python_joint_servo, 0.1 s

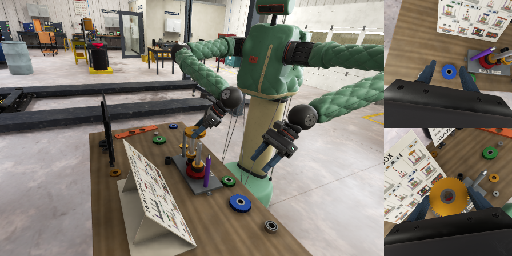R joints 88 4 -102 79 -120 103 130, 860 113 1001, 36 -52 -78, -82 -57 0, 89. L joints 105 63 -125 102 -98 30 16, 858 416 989, 54 -29 -79, -46 -89 1, 57. Torso joints 755. Base. Camera 1469 636 1395, -67 -60 -43, -69 72 6
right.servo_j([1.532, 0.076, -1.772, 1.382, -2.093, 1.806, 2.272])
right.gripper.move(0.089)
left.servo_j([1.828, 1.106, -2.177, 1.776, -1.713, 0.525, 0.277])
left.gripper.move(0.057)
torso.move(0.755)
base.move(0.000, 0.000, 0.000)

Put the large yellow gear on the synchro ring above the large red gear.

right.servo_j([1.518, 0.043, -1.775, 1.360, -2.091, 1.800, 2.280])
right.gripper.move(0.076)
left.servo_j([1.832, 1.116, -2.172, 1.763, -1.680, 0.534, 0.233])
torso.move(0.753)
